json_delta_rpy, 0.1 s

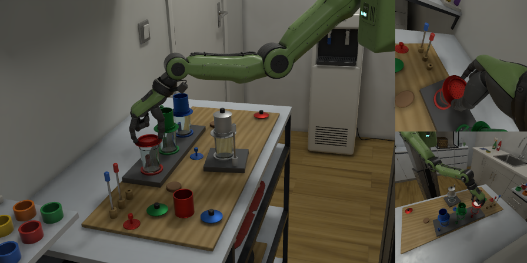R 718 -101 141, 0 0 -100, 99 13 0, 38, tips 15 11 124, 15 84 126, 6 45 64, -10 42 58. Base. Camera 673 1111 709, -7 -90 -42, -99 11 -6

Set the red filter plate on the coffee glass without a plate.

{"arm": {"position": {"x": -0.1, "y": -0.2, "z": -1.9}, "grip": 0.24}}
